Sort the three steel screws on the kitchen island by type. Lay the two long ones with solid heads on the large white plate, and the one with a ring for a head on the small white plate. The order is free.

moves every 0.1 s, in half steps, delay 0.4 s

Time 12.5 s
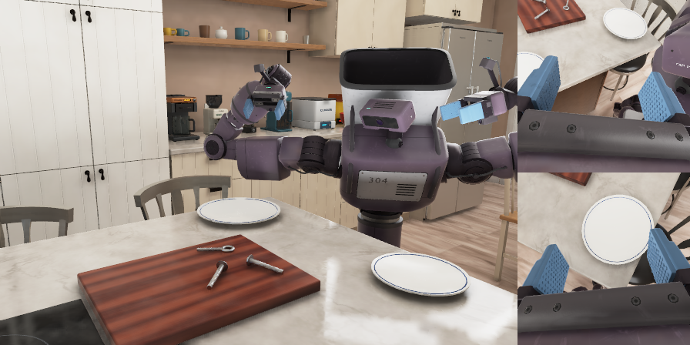C513 R502527573469562428408499540094e464562636 L621521512405531500500502600094e747533528

hold
R500494504 L500492504
R501480508498500500500e498484504 L501476508498500500500e500474516
R501464510496500502500e490466497 L503460512496500502500e503448532
R503450514496500502500e474450459 L502446516e502428542
R501442508498500500500e471438449 L501442508498500500500e498420544
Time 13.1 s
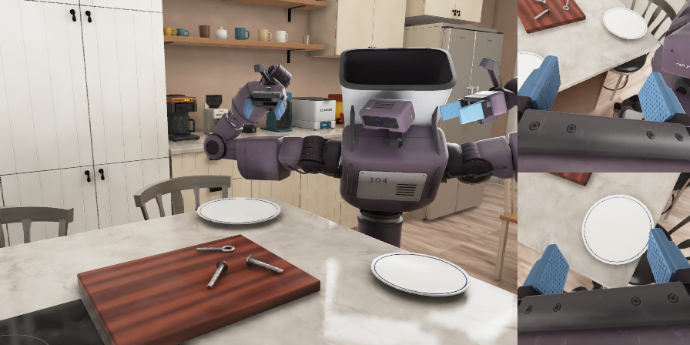C513 R502527573469562428408499540094e464561636 L621521513405531500500502600094e747533528

R501442508496500500500e486440481 L498452496e496416546
R507442531492500501500e500450516 L500458498e493412550
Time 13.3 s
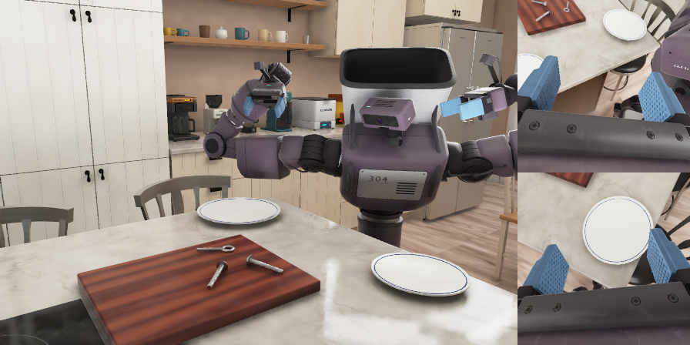C513 R502521575468560427408500540094e464558635 L622514515405530499500504600094e747528531

R511436553486500505500e505456533 L500454502500500500500e491408553
R502448520492500503500e501458514 L498462498e490414547
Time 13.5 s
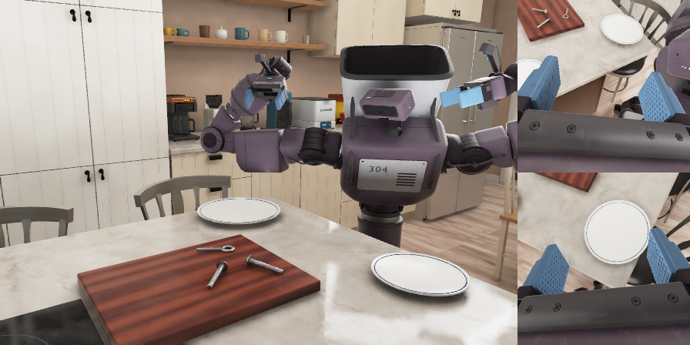C513 R502515576469560426408500539094e460551629 L622508515405530499501505600094e747519536

R492464461504500500500e490452477 L499470488e488422539
R490488437518500496500e489452467 L498476484504500498500e485420535
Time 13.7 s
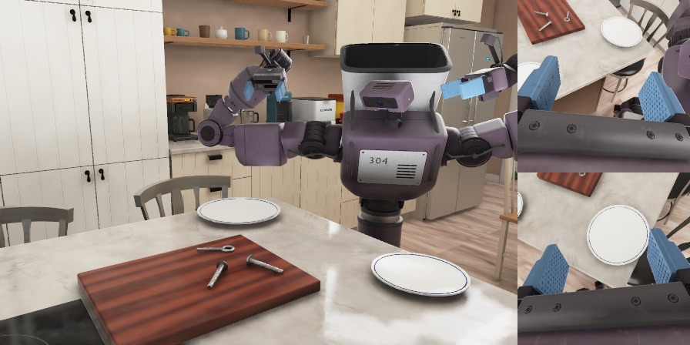C513 R504508580468556424408501539094e460546631 L622503515405530499501505600094e747510542

R496498459516500496500e495466489 L497482488504500500500e483422531
R497500486508500499500e498486500 L499494494504500500500e489456515
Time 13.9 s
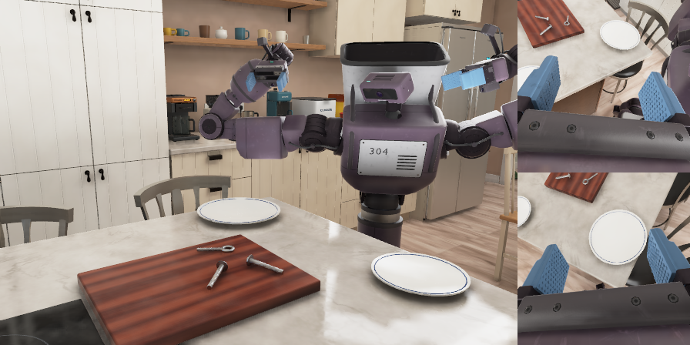C513 R504503583467554422408501539094e460541633 L622499516405530499501505600094e746500547

R499502494 L499502494
L499506490
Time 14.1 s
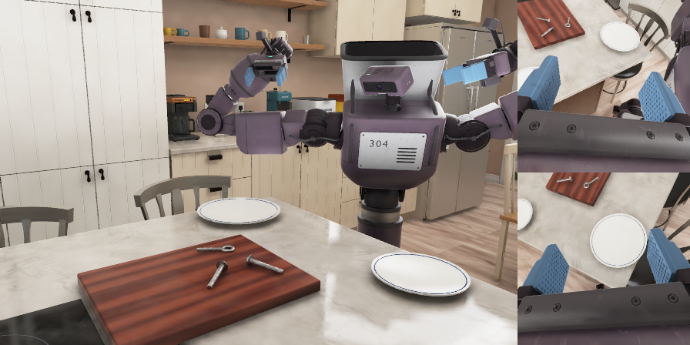C513 R502502575468559426408500539094e459536629 L622497513405530500501503600094e744491551

hold
hold
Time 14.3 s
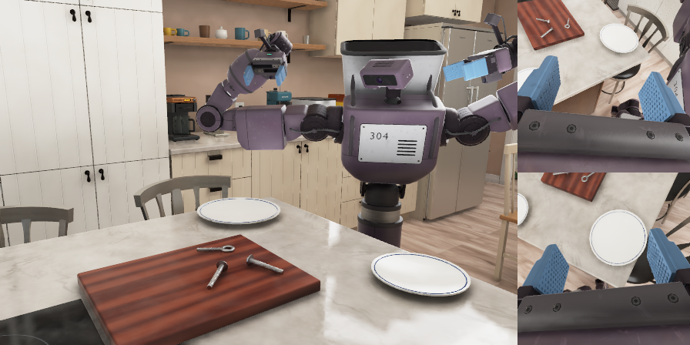C513 R502502574469562428408499539094e459533630 L621495514405530500501502600094e743485553

hold
hold
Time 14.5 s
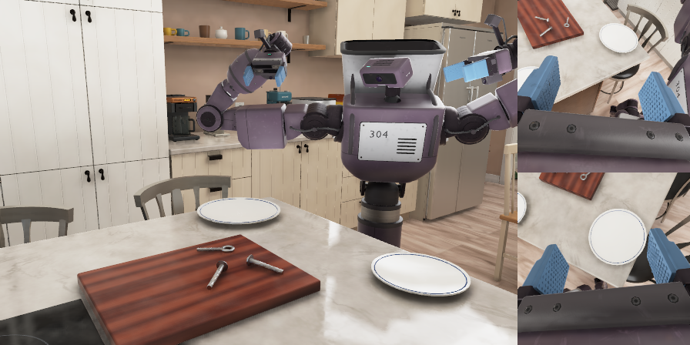C513 R502503572469563429408499539094e459534629 L621497511405530500500501600094e742485552

R498500496500500498500
R496498498498502496500
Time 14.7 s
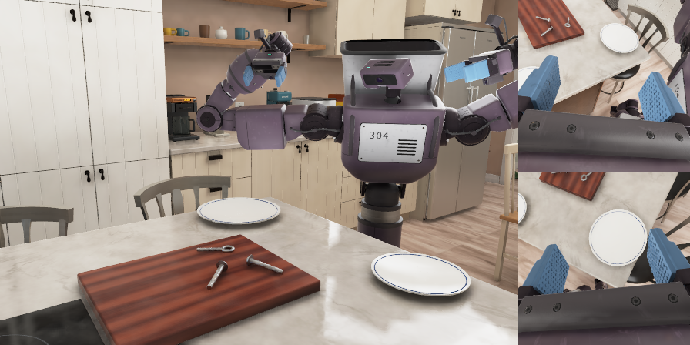C513 R502502573469562428408499539094e459534629 L621496513405530500501502600094e742485553

R494498495499502494500e499504494
R493500489501502494500e497504488
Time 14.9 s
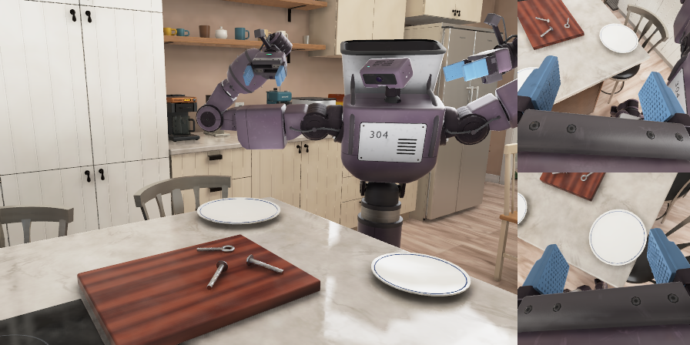C513 R502502572469563429408499539094e459534629 L621497512405530500501501600094e742485552

R489500485501502492500e497508492
R487498485501502490500e499504490
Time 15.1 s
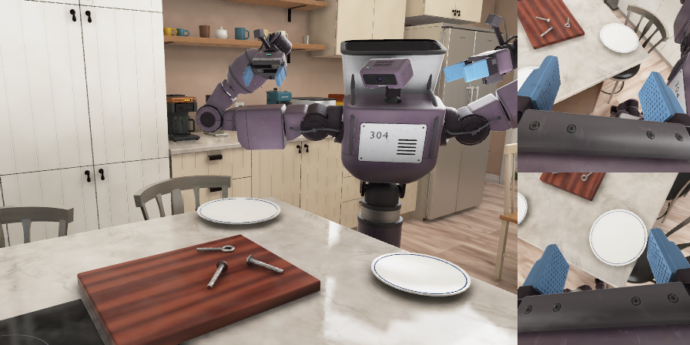C513 R502502572469562428408501540094e459534629 L621496512405530500501502600094e742485553

R487498485499504488500e495508487
R486500479499504486500e499512486
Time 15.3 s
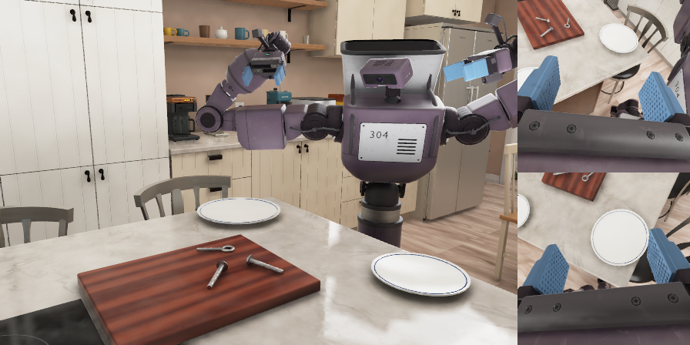C513 R501502571470564429409503541094e458534628 L621496512405530500501501600094e742485553

R482502474501504486500e498512484
R481502472501506484500e498510484
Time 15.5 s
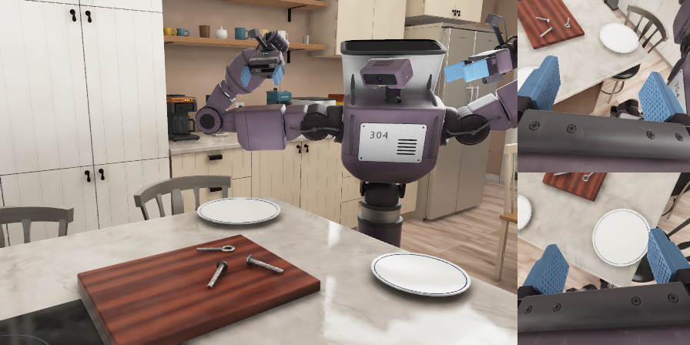C513 R499502570472565429409506541094e458535627 L621496512405530500501502600094e742485553

R481504470501506484500e498510482
R479506468502506482500e498514482
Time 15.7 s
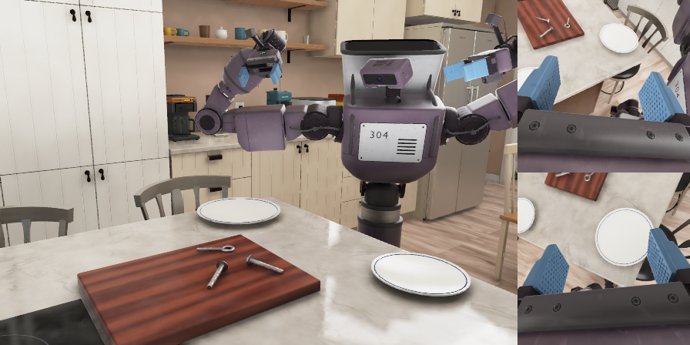C513 R498502567474566429410511543094e458536626 L621496512405530500501502600094e742485553

R477508462502508480500e498512478
R476508458502508480500e496516478
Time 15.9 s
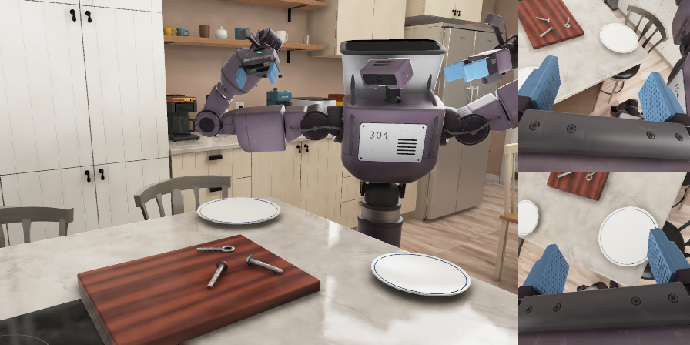C513 R496503564477568430412516545094e458537624 L621496512405530500501502600094e742485553

R476512456504508480500e497516472
R476514452504510480500e497514470
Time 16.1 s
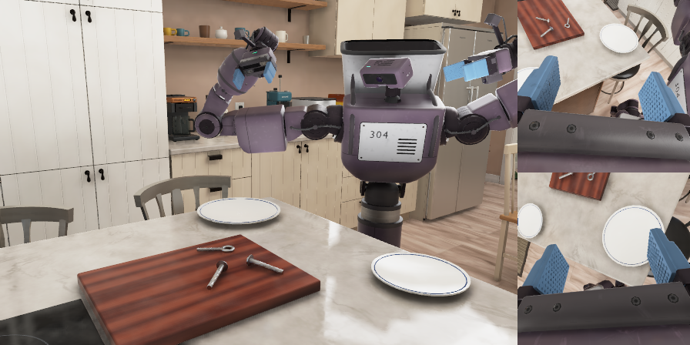C513 R493504561480570431414521547094e457539622 L621496512405530500501502600094e742485553

R475518449504510480500e499514468
R475520445506510480500e499514468
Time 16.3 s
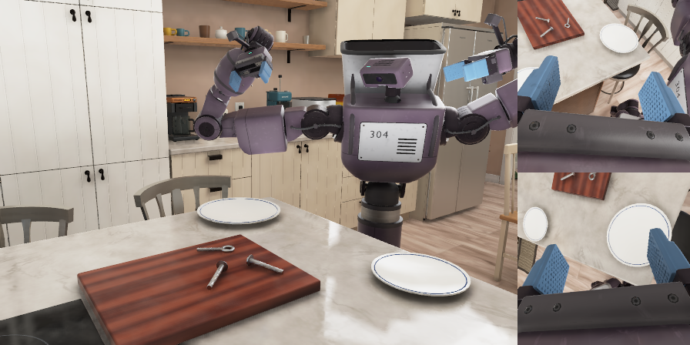C513 R491505556483572433418527550094e457540619 L621496512405530500501502600094e742485553

R477522444508512481500e499510464
R479526442508512481500e499512464
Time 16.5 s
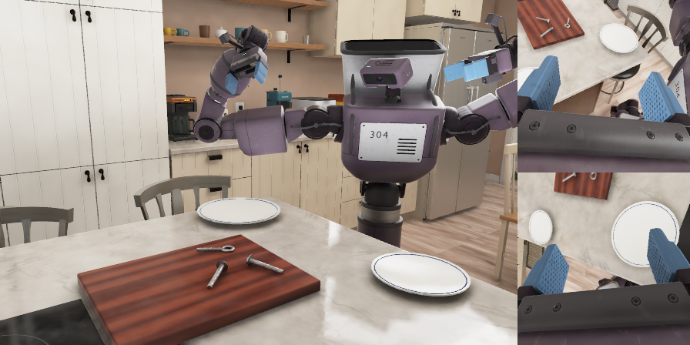C513 R488507551486574435422533554094e457542616 L621496512405530500501502600094e742485553

R480532436508512483500e502512460
R480534432510512483500e502512460
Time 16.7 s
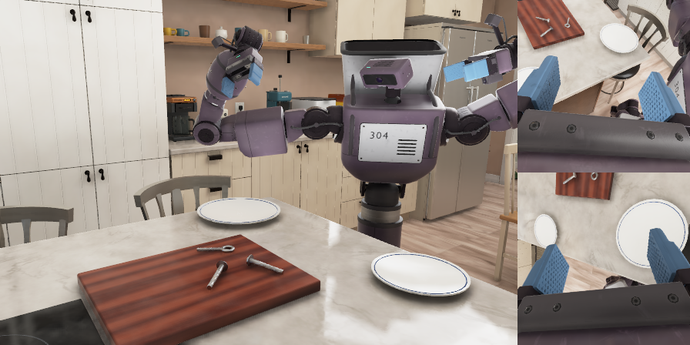C513 R484510543490577438428538558094e457543612 L621496512405530500501502600094e742486553

R482536434509514485500e502512462
R486540434511514487500e502510460
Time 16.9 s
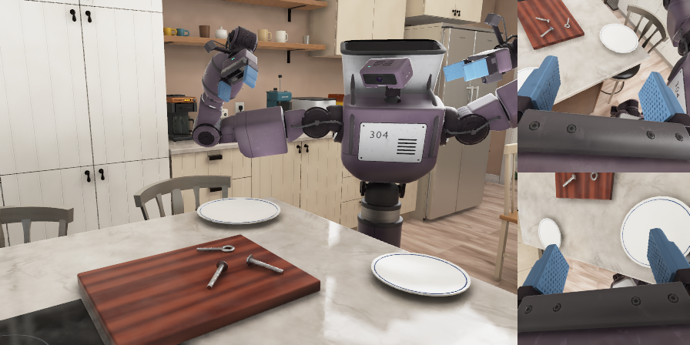C513 R483512539492579440433540562094e456544608 L621496513405530500501502600094e742485553

R488544433511514487500e504508458
R490544431513514489500e504506458
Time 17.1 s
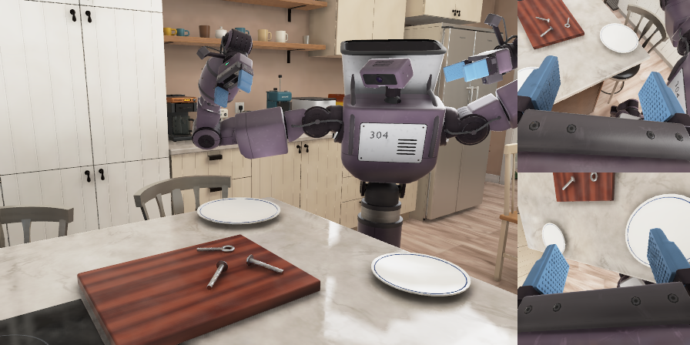C513 R480516531495582443438542567094e457546604 L621496512405530500501502600094e742485553

R492544435513514491500e506504456
R494546435513516493500e506504456
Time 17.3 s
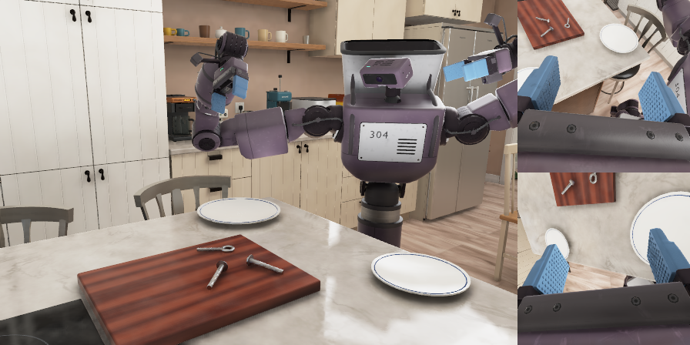C513 R478522522496586448446542573094e457547599 L621496512405530500501502600094e742485553

R496550435513516493500e508502457
R498552436514516495500
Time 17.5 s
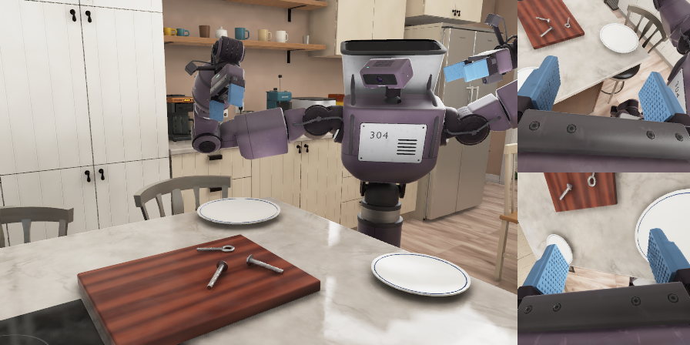C513 R477527515497588453451540578094e457547595 L621496512405530500501502600094e742486553

R499550442512514499500
R501550446512514501500
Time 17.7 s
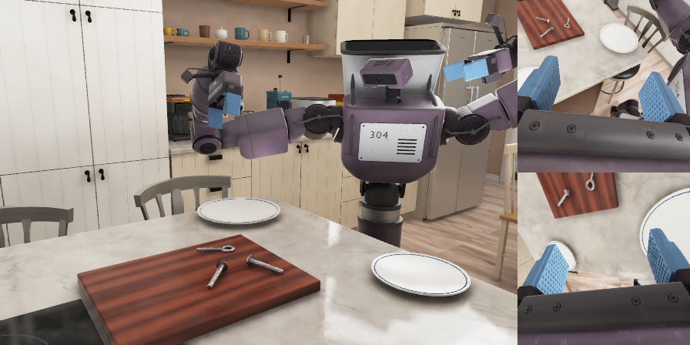C513 R477531509497590456456538581094e458547590 L621496513405530500501502600094e742485553

R499550446512514503500e510494461
R499550448514514505500e510490463
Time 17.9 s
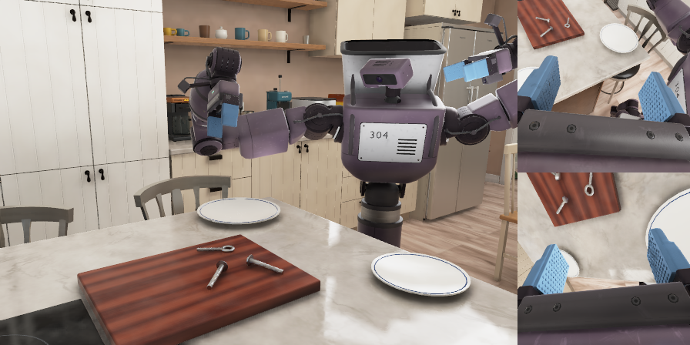C513 R476537502496592462461534586094e459547585 L621496512405530500501502600094e742485553

R500546456512514505500e509490465
R500544460511514507500e509490465
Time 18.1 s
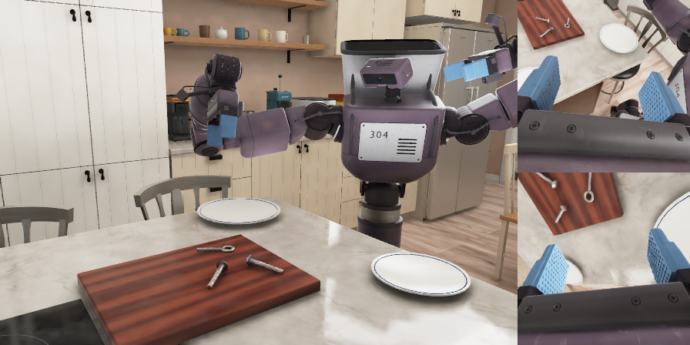C513 R477543497494594467466529589094e460547580 L621496512405530500501502600094e742485553

R498542462509514509500e511490467
R497538464509514511500e511488469
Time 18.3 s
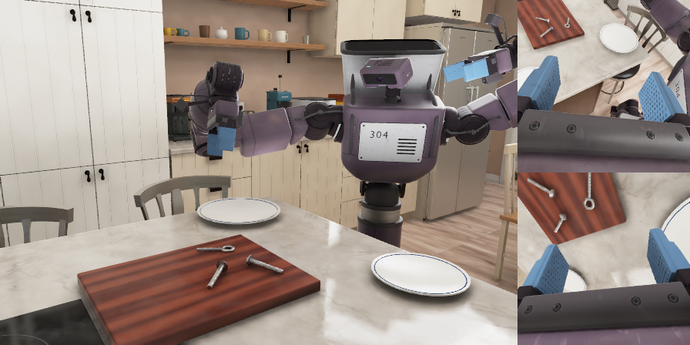C513 R476549491490596472470524592094e461546576 L621496512405530500501502600094e742485553

R497534468509512511500e511488469
R497534472507512511500e511490471
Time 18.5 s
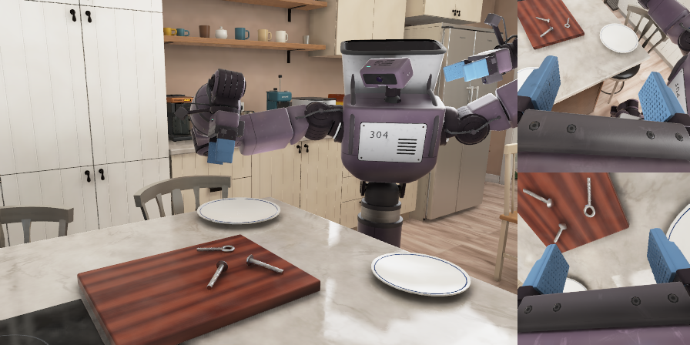C513 R476554487486596477475519595094e462545572 L621496512405530500501502600094e742485553

R494532473507510513500e510488475
R492526477507510513500e510486477
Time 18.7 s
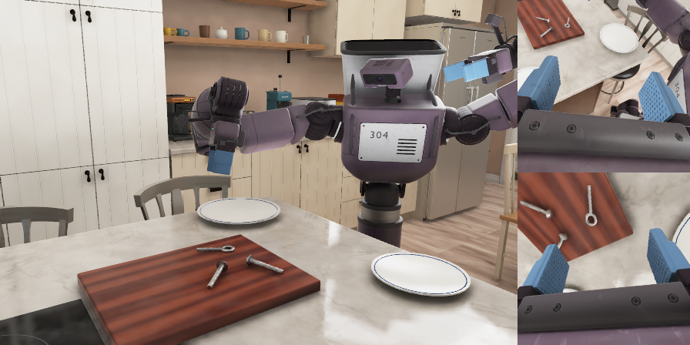C513 R476558482481597482479514597094e463544569 L621496512405530500501502600094e742485553

R492522481505510513500e508488477
R492522481505508511500e508490481
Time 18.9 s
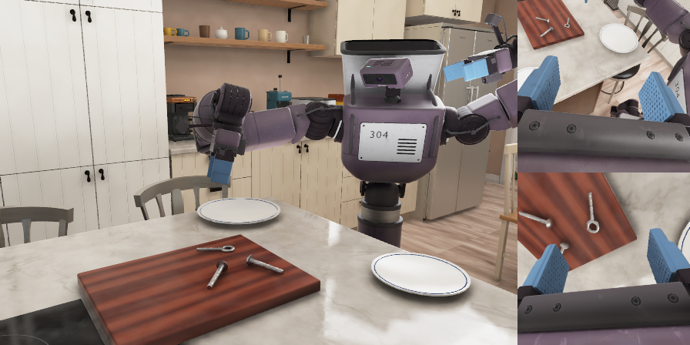C513 R475562479476596486483510598094e465543565 L621496512405530500501502600094e742485553

R492520483505508511500e508490483
R491512487503508510500e507488485
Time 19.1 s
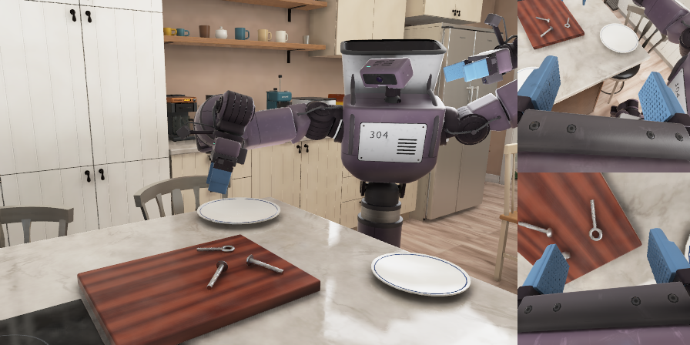C513 R474565477471595489486507599094e466541562 L621496512405530500501502600094e742485553

R491510489501506510500e507490487
R491510489501504510500e507492489
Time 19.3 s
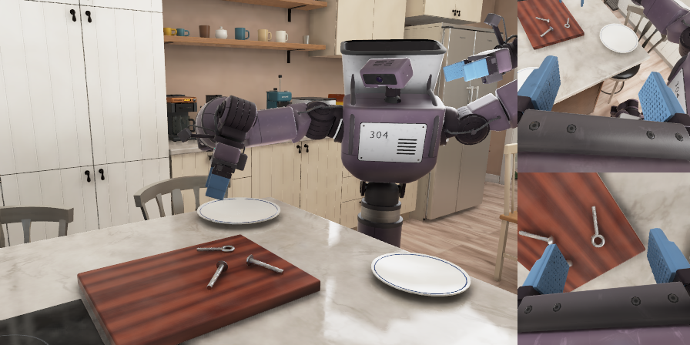C513 R473568474466594493490503599094e467540560 L621496512405530500501501600094e742486552

R493510491503504508500e505492490
R494508495501504506500e503494492
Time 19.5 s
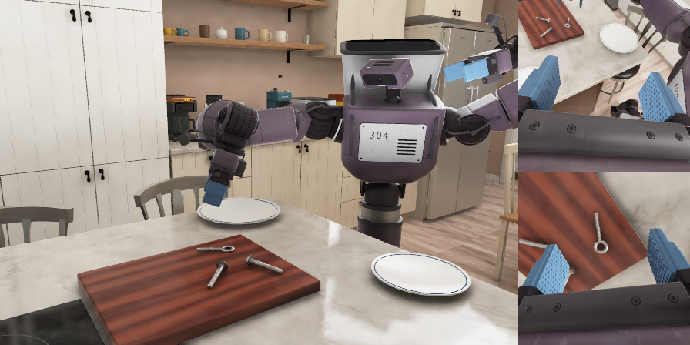C513 R472569473462592495492502600094e467539558 L621496512405530500501502600094e742486553

R494504495502504504500e503494494
R496502498500502504500
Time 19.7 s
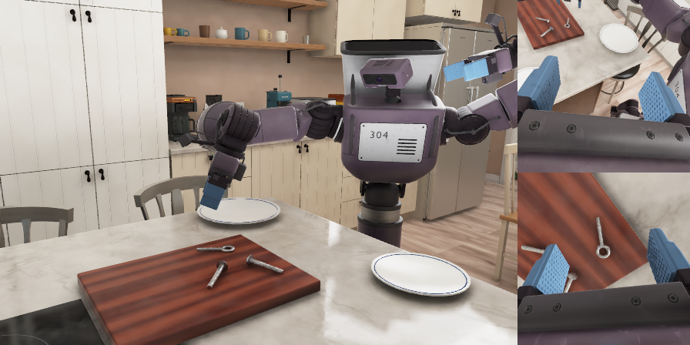C513 R471570472459591496493502600094e468538557 L621496512405530500501502600094e742485553

R498500498
hold
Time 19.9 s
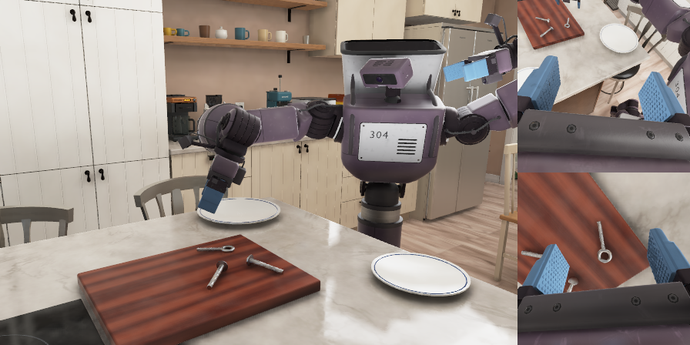C513 R471571472457590498495500600094e469538556 L621496512405530500501502600094e742485553

hold
R500502500502500500460
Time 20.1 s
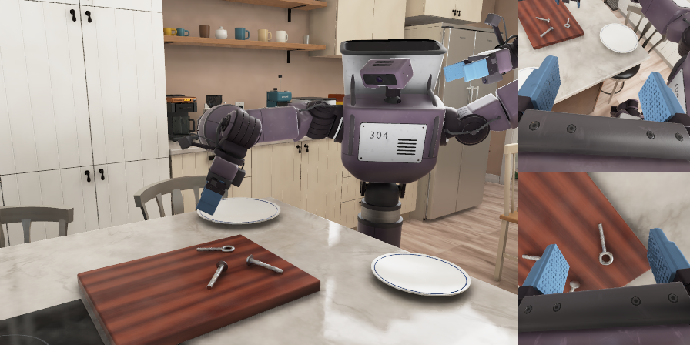C513 R470571471456590498496500600094e469537556 L621496512405530500501502600094e742485553

R500508498502500500460
R502514496500500500460
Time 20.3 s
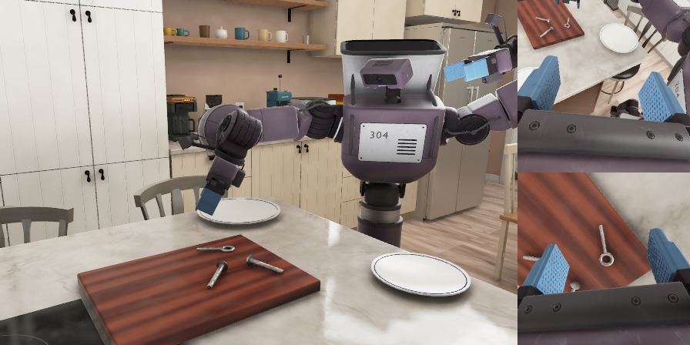C513 R470571471455589498496500600094e469537556 L621496512405530500501502600094e742485553

R503526494
R503534492500500500460
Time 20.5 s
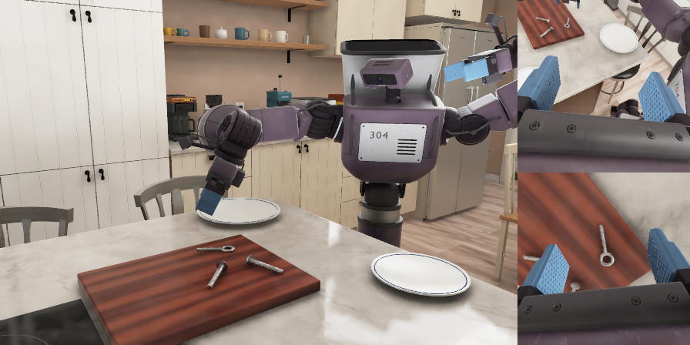C513 R470572471455589498496500600094e469537555 L621496512405530500501502600094e742485553

R503540492500500500460
R503540494
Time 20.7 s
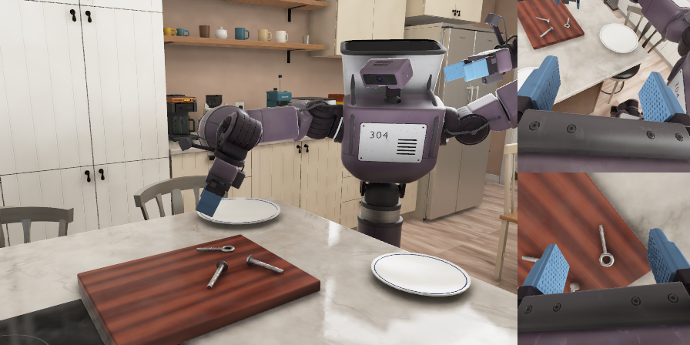C513 R470573471455589498496500600083e469538555 L621496512405530500501502600094e742485553

R502540496500498500500
R502540496
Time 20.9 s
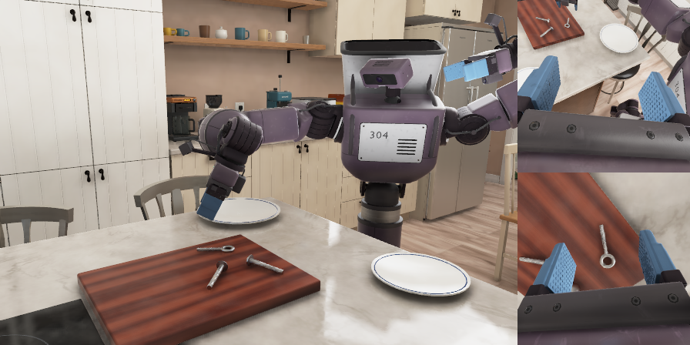C513 R471576470455589498496500600061e470540554 L621496512405530500501502600094e742485553

R502542496
R500540496
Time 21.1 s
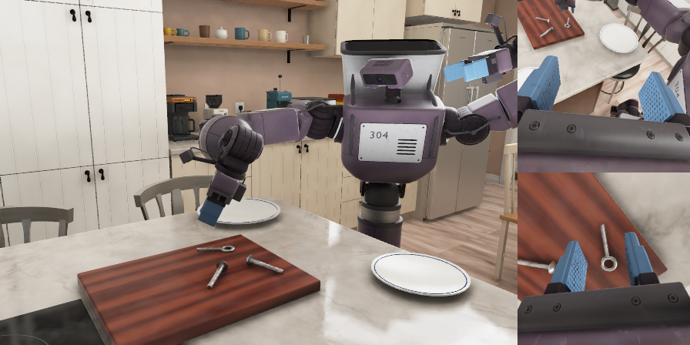C513 R471582469455589498495500600035e470542554 L621496512405530500501502600094e742485553

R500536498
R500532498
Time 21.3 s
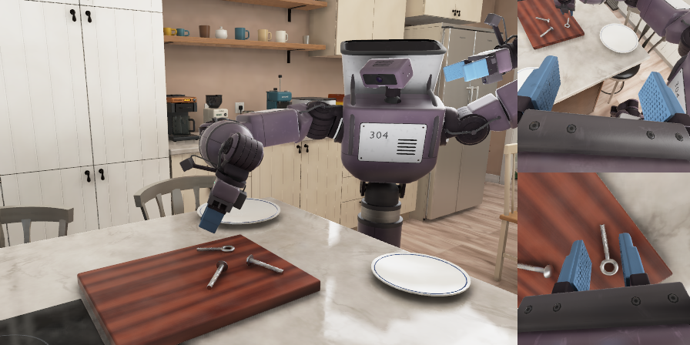C513 R471587469455589498495500600035e470544554 L621496512405530500501502600094e742485553

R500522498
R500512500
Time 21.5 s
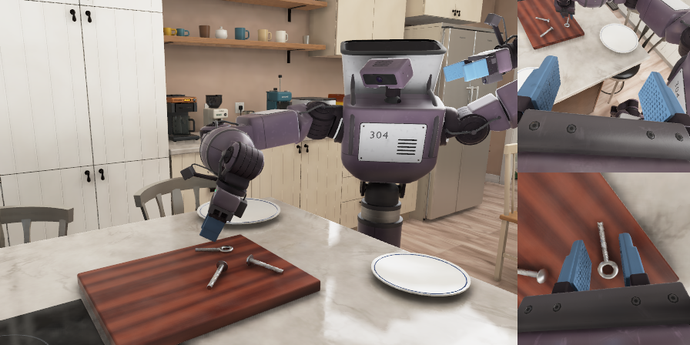C513 R471591469455589498495500600035e471546553 L621496512405530500501502600094e742485553

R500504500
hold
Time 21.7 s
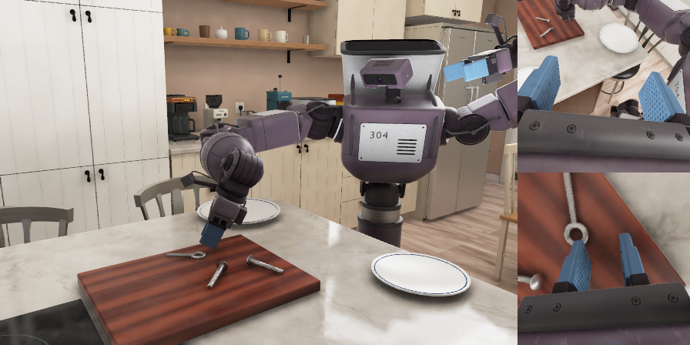C513 R471593469455589498495500600035e471547553 L621496512405530500501502600094e742485553

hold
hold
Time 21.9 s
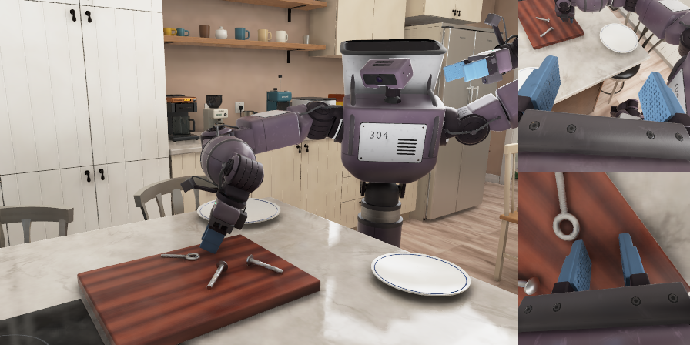C513 R471595469455589498495500600035e471548553 L621496512405530500501502600094e742485553

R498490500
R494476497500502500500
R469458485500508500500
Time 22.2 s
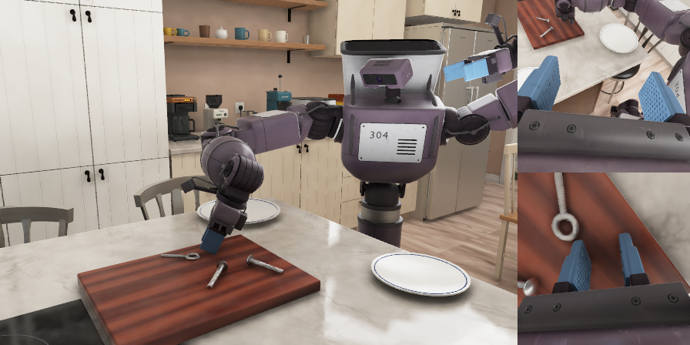C513 R471595469455589498495500600035e471548553 L621496512405530500501502600094e742485553

R444452471500514500500
R429482461500516500500
R429520459500516500500
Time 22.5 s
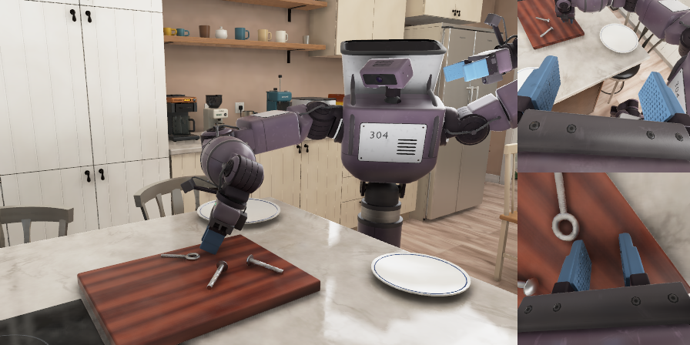C513 R471593468455589498495500600035e471547553 L621496512405530500501502600094e742485553

R450540471500510500500
R475540486
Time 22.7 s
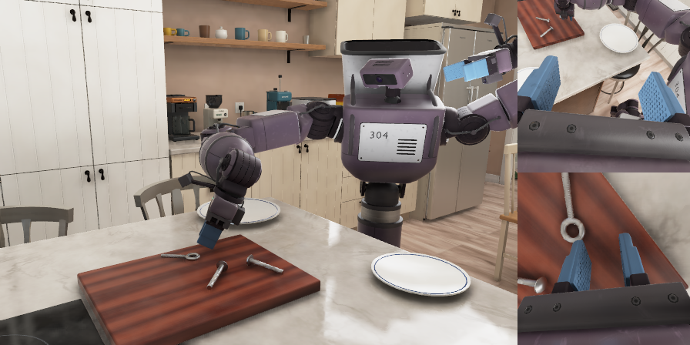C513 R465587465455589500500500600035e473545551 L621496512405530500501502600094e742485553

R492526495
R498514500
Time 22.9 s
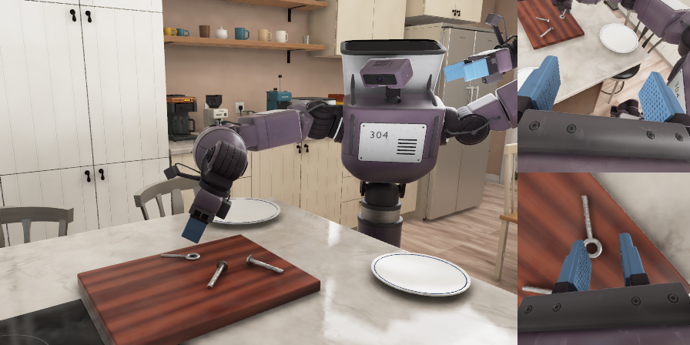C513 R457589461455589503507499600035e476545546 L621496512405530500501502600094e742485553

hold
R500504500
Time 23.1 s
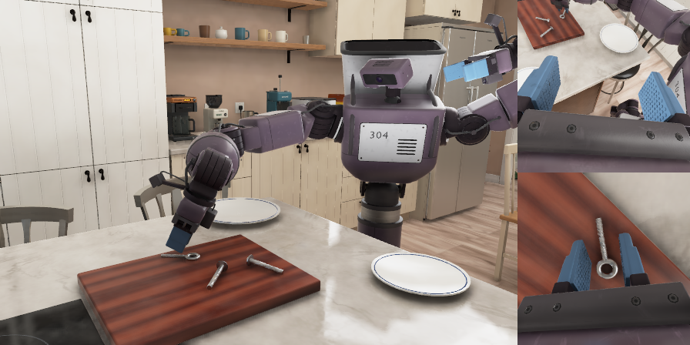C513 R454593460455589504508499600035e478547544 L621496512405530500501502600094e742486552

hold
hold
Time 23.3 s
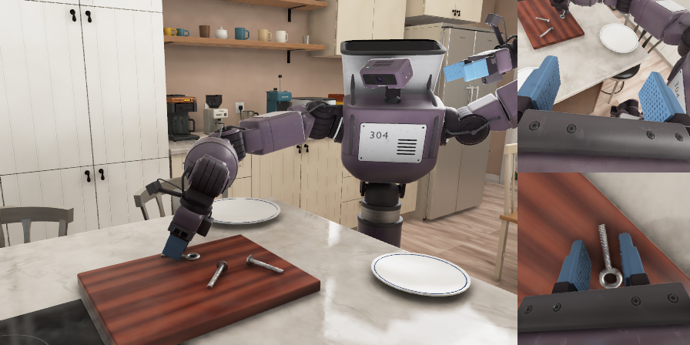C513 R454595459455589504508500600035e478548544 L621496512405530500501502600094e742485553

R500500500500500500464
hold
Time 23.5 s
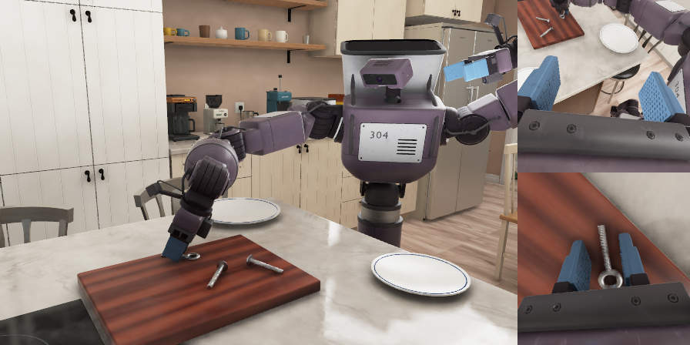C513 R453595459455589504508500600035e478548544 L621496512405530500501502600094e742485553

hold
hold
hold
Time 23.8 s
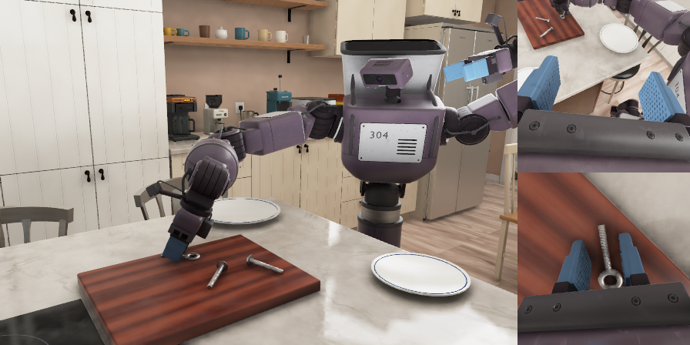C513 R453595459455589504508500600035e478548544 L621496512405530500501502600094e742485553

hold
hold
